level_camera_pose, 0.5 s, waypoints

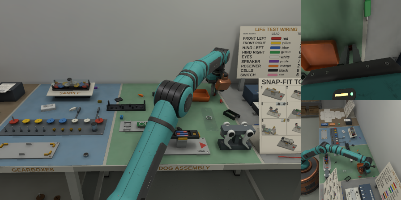R 378 596 1167, 0 100 0, 98 0 17, 12. Camera 616, 0 48 87, 100 0 0
R595649542500600500598500517012

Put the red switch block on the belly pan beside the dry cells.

R594640541500600500598500517009
